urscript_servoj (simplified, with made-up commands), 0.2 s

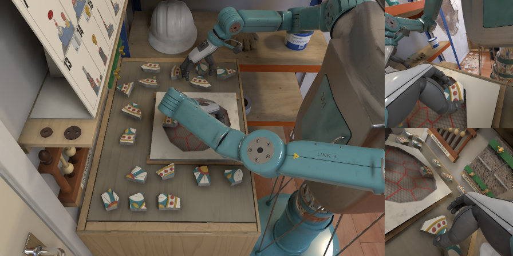R joints 1 54 2 119 50 -68 10, 428 -364 60, 0 0 -100, 98 22 0, 73, tips 15 3 124, 21 91 126, 4 91 126. L joints 71 -17 -71 34 97 -91 -69, 386 -108 53, -28 19 -94, 55 84 0, 39, tips 15 -18 124, 21 -73 125, 4 -72 125. Torso joints 362. Base. Camera 486 497 842, -3 -62 -79, -100 3 1
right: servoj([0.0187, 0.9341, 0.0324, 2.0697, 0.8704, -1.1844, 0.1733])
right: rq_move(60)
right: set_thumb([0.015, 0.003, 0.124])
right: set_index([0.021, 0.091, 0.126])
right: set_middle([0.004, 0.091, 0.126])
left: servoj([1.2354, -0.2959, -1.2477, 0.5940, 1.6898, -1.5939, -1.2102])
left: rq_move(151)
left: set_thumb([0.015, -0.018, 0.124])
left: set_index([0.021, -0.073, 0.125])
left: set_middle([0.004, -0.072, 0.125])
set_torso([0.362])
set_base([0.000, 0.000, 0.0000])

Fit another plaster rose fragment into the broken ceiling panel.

left: servoj([1.2414, -0.2953, -1.3173, 0.5717, 1.7518, -1.5608, -1.2360])
left: rq_move(190)
left: set_thumb([0.015, -0.026, 0.123])
left: set_index([0.021, -0.067, 0.124])
left: set_middle([0.004, -0.069, 0.125])
set_base([0.000, 0.000, 0.0001])
